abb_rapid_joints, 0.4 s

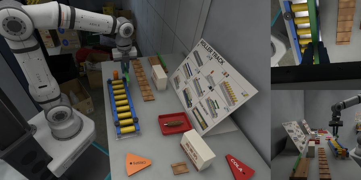R joints 27 -5 116 1 70 106, 380 -161 170, -1 2 -100, 72 -69 -2, 11. Torso joints 360. Base. Camera -152 -588 683, 60 41 -69, 56 -83 -1
MoveAbsJ [27.1,-5.0,116.2,0.8,69.6,106.5], vmax, fine, tool0;
g_MoveTo 10.8;
Set_torso [359.8];
Set_base [0.0,0.0,0.0];

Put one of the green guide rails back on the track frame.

MoveAbsJ [35.8,-14.9,130.1,0.4,66.4,97.5], vmax, fine, tool0;
g_MoveTo 0.5;
Set_base [0.1,-0.1,0.0];
